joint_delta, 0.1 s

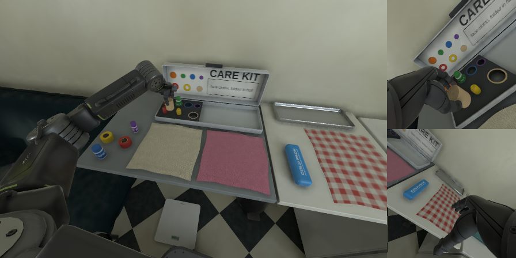R joints -65 69 92 127 88 -80 17, 350 -440 220, 0 0 -100, 100 0 0, 81, tips 13 -10 103, 18 89 104, 3 90 105, -11 90 102, -24 88 86. L joints 65 48 -55 90 47 -73 41, 639 283 117, 7 1 -100, -99 -10 -7, 32, tips 13 -17 105, 20 -61 105, 5 -62 105, -8 -35 47, -18 -35 43. Torso joints 691. Base. Head 16 46. Camera 130 22 512, 67 19 -72, 28 -96 0

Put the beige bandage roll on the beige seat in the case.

R500500501500501499500500 L571419405462484495576485t501486497i499509498m500506498r500500500l500500500 B500500500 E499500
